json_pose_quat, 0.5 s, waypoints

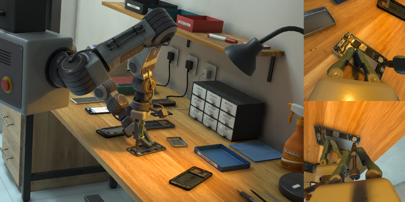R 349 -191 72, 0 0 -100, -92 -39 0, 12. L 421 -180 15, 20 -74 -64, -96 -27 0, 0. Base. Camera -850 -1219 688, 74 61 -30, 66 -75 11
{"right": {"position": [0.349, -0.191, 0.072], "rotation": [0.000, 0.833, -0.553, 0.000], "gripper": 0.012}, "left": {"position": [0.421, -0.180, 0.015], "rotation": [0.258, 0.720, -0.549, 0.338], "gripper": 0.000}, "base": [0.000, 0.000, 0.000]}

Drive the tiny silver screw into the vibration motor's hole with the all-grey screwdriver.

{"right": {"position": [0.348, -0.189, 0.071], "rotation": [0.001, 0.440, -0.898, 0.001], "gripper": 0.000}, "left": {"position": [0.420, -0.180, 0.011], "rotation": [0.257, 0.721, -0.549, 0.336]}}
